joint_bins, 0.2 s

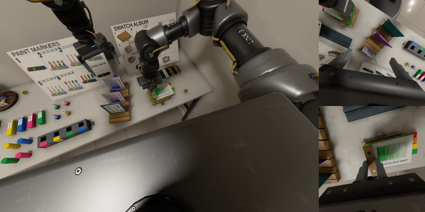R joints 94 11 -111 105 -70 -1 -3, 463 -86 885, 0 0 -100, 11 -99 0, 23. L joints 121 10 -123 91 -60 37 11, 534 103 1063, -12 -5 -99, -35 94 -1, 110. Torso joints 752. Base. Head -18 65. Camera 108 -19 1426, 41 -13 -90, -30 -95 0

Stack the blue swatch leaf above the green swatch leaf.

127 127 128 129 128 127 130 40 123 125 116 136 140 97 91 255 128 128 128 128 128 128
